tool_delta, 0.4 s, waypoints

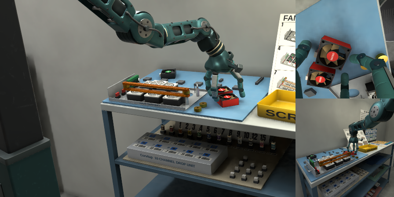R 190 522 1370, -6 100 3, -100 -6 -5, 76, tips 0 -82 152, 18 10 153, -31 18 152. Base. Camera 1444, -4 35 94, 99 11 0

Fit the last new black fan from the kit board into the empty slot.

R498504429500500501500t500500500i500500500m500500500 B500500500
